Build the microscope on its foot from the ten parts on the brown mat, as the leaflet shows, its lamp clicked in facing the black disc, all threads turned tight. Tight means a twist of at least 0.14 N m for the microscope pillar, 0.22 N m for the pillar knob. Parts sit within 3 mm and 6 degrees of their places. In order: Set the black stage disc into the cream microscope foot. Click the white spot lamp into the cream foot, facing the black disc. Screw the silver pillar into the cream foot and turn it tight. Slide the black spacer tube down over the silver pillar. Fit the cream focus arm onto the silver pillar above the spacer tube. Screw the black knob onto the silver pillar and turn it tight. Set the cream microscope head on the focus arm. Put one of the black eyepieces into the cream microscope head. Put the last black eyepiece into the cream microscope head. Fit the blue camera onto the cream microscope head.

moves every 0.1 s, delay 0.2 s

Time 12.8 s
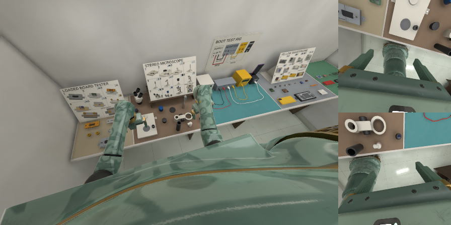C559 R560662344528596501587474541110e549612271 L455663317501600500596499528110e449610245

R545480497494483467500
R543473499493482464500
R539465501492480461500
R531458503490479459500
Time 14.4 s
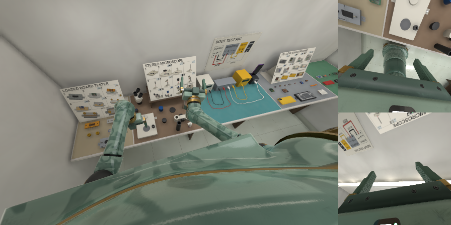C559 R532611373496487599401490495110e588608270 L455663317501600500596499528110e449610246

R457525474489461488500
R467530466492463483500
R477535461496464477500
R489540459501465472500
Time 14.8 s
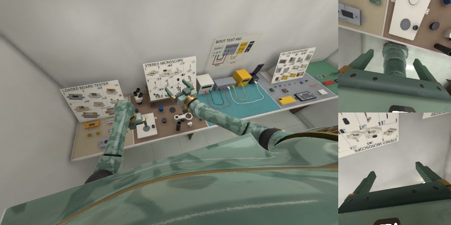C559 R509619366439504579421499439110e599599281 L454663317501600500596499528110e449610245

R502546460505466468500
R516551462506467466500
R530552467505469465500
R542550473504472466500
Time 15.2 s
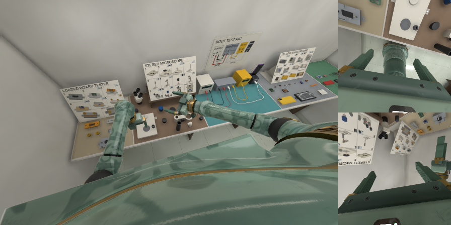C559 R503635351416531545460521411110e605591287 L454663317501600500596499528110e449610245

R552545480504475467500
R558538485503478468500
R561531490502481469500 L500499499
R559523494501484472500
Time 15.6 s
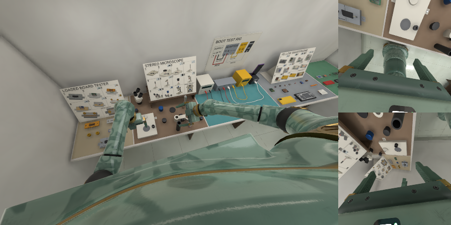C559 R521660337433574512523536410110e608584293 L454663317501600500596499528110e449610245

R559517498501486474500
R554512500501488477500
R548507501500490480500
R540503502500492483500
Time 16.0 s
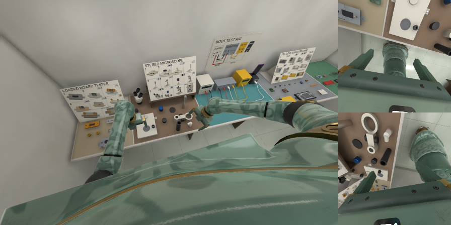C559 R544671334464593502555523420110e611579295 L454663317501600500596499528110e449610245

R532501503500494487500
R524500502500496490500
R515500501500498494500
R506499500500499497500
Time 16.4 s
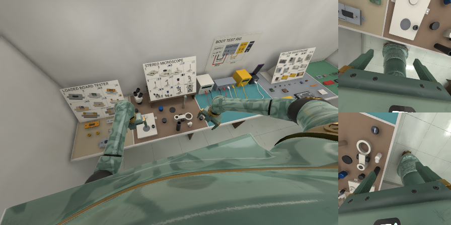C559 R566674334494600500571504430110e613576295 L454663317501600500596499528110e449610245

R501499500
hold
hold
Le491500501
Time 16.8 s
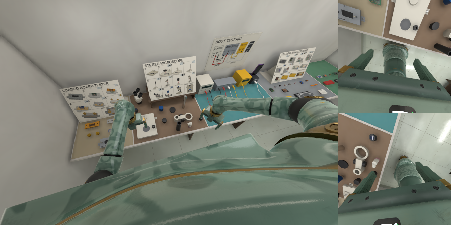C559 R570674335500600500573500432110e613575296 L454663317501600500596499528110e449610245

L500499501e476499503
L498499501e465497506
Le461494507
L499500500e461490510
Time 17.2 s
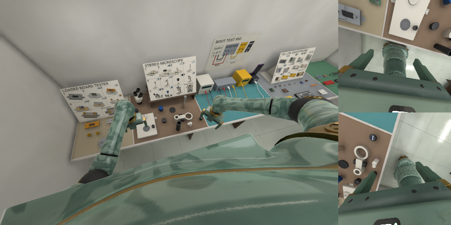C559 R570674335500600500573500432110e613575296 L455662317500600500596500528110e444610246

L499499500e462486512
L499499500500499500500e464483514
Le467481516
L499499501e470478517
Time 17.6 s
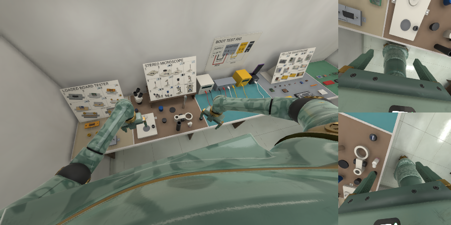C559 R570674335500600500573500432110e613575296 L455663317500600500596500527110e428605250

L499499501e473476518
L499499501501500499500e476474519
Le480472520
Le484471521
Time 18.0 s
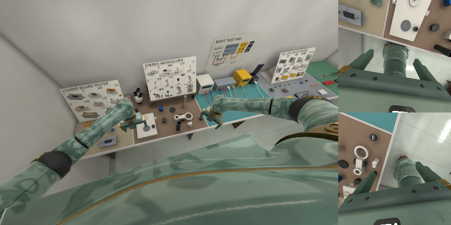C559 R570674335500600500573500432110e613575296 L455663317500600500596500528110e415596258

L500499501500500500500e489471522
Le492470522
L500498501e495471520
Le498482512
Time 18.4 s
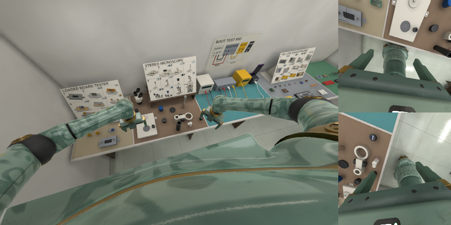C559 R570674335500600500573500432110e613575296 L455663317500600501596500528110e408584267

hold
L500500499
hold
hold
hold
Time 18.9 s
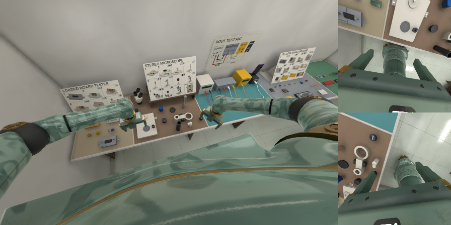C559 R570674335500600500573500432110e613575296 L455663317500600500596499528110e407576272

B504501498
B508503494
B513504491
B517505488
B521506486
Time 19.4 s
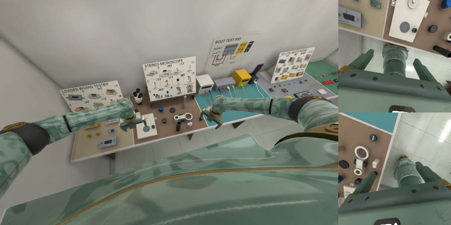C559 R570674335500600500573500432110e613575296 L454663317500600500596500528110e406576273

B524507484
B526507482
B527507481
B528508481
